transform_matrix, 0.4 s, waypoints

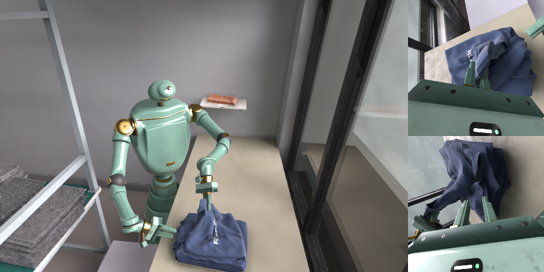R 617 -211 903, 35 82 -46, -18 -42 -89, 29. L 653 -30 1007, 63 -32 -71, -77 -40 -50, 6. Base. Camera 1395 -517 1877, -75 47 -47, 53 85 1
right matrix: 0.920 -0.184 0.347 0.617 -0.393 -0.425 0.816 -0.211 -0.003 -0.886 -0.463 0.903; gripper: 0.029
left matrix: 0.126 -0.768 0.628 0.653 -0.857 -0.403 -0.321 -0.030 0.500 -0.497 -0.709 1.007; gripper: 0.006
base: 0.000 0.000 0.000

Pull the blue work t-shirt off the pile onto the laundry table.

right matrix: 0.920 -0.184 0.347 0.618 -0.393 -0.423 0.817 -0.210 -0.003 -0.887 -0.461 0.897
left matrix: 0.126 -0.768 0.627 0.653 -0.857 -0.403 -0.321 -0.030 0.500 -0.497 -0.709 1.007; gripper: 0.005
